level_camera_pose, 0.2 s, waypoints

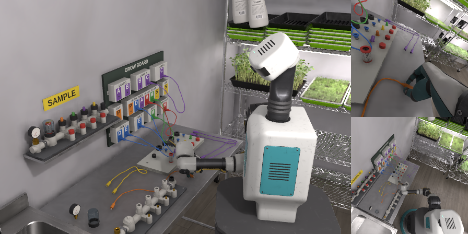R 73 960 1512, -15 98 15, 70 0 71, 3, tips 15 34 124, 17 58 125, 6 45 62, -10 43 56, -22 42 51. Base. Camera 975, 0 40 92, 100 0 0
R518740628485598515570500571003t500500500i500500500m500500500r500500500l500500500 B500500500

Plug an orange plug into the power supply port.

R518740628485598515570500571011t500493500i499507500m500500501r500500501l501499500
